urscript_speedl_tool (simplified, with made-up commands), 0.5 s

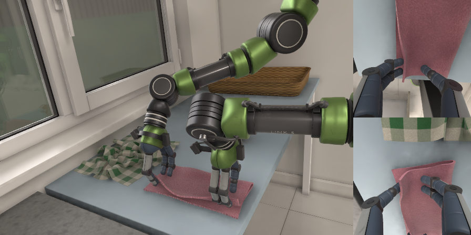R -96 418 675, 0 100 0, 54 0 84, 36, tips 0 -27 146, 12 26 147, -12 26 147. L 74 419 564, 0 100 0, 54 0 84, 35, tips 0 27 146, 12 -25 147, -12 -26 147. Base. Camera 1231, -4 35 94, 99 12 0

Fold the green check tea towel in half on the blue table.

right: speedl(in_tool([0.000, -0.027, -0.078, 0.03, 0.10, 0.00]), a=5)
right: rq_move(183)
right: set_thumb([0.000, 0.000, 0.000])
right: set_index([0.000, 0.000, 0.000])
right: set_middle([0.000, 0.000, 0.000])
left: speedl(in_tool([0.000, -0.027, -0.079, 0.03, 0.10, 0.00]), a=5)
left: rq_move(184)
left: set_thumb([0.000, 0.000, 0.000])
left: set_index([0.000, 0.000, 0.000])
left: set_middle([0.000, 0.000, 0.000])
set_base([0.000, 0.000, 0.000])
